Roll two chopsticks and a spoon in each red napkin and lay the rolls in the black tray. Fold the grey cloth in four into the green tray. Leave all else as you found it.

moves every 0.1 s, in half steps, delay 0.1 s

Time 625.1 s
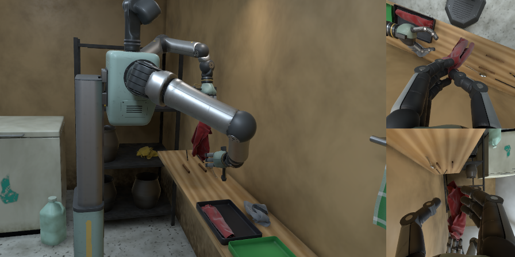C514 R535629623471534589405500469039t500471645i523528646m500528647r477528646e541559496 L523578654506598480447520582000t500505643i523497645m500489647r477496645e457496710

hold
hold
hold
hold
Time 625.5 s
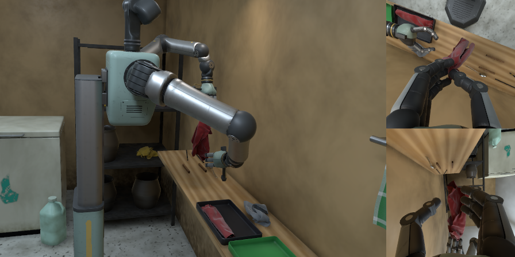C514 R535629623471534589405500469040t500471645i523528646m500528647r477528646e541559496 L523578654506598480447520582000t500505643i523497645m500489647r477496645e457496710

hold
R490510531502500501500
R483518560504500500500
R479522572504500500500
R484520566
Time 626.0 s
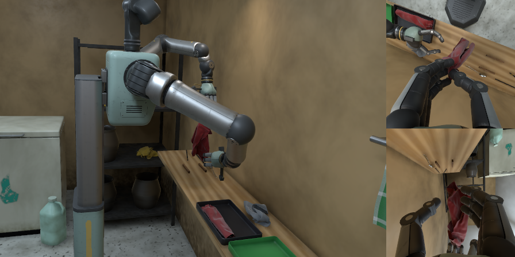C514 R532631631470532590405500469040t500471645i523528646m500528647r477528646e542562501 L523578654506598480447520582000t500505643i523497645m500489647r477496645e457496710

R489512541502502501500
R495504511
hold
hold
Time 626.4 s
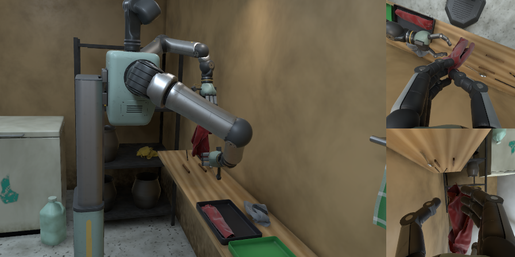C514 R531633638471531591405500470040t500471645i523528646m500528647r477528646e541567509 L523578654506598480447520582000t500505643i523497645m500489647r477496645e457496710

hold
hold
hold
hold
